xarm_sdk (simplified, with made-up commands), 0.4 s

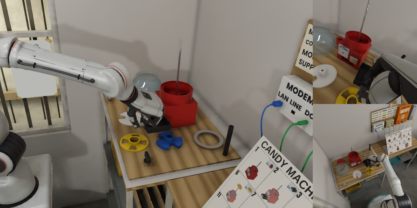R 548 1 106, -3 26 -97, 99 12 0, 9, tips 21 44 176, 22 84 178, 9 63 90, -14 60 80, -31 59 73. Base. Camera 312 -829 701, 28 81 -51, 95 -30 5
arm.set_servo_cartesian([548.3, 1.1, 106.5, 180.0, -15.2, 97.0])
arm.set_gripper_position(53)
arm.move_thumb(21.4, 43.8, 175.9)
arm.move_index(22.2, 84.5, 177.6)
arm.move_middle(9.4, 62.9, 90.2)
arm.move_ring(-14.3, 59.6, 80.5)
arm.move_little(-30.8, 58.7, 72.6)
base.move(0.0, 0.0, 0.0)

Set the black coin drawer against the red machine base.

arm.set_servo_cartesian([526.1, 94.5, 114.2, 185.5, -15.7, 88.8])
arm.set_gripper_position(0)
arm.move_thumb(23.1, 60.3, 171.4)
arm.move_index(24.8, 70.2, 172.7)
arm.move_middle(9.3, 64.3, 88.9)
arm.move_ring(-14.7, 60.4, 79.6)
arm.move_little(-30.8, 59.6, 71.8)
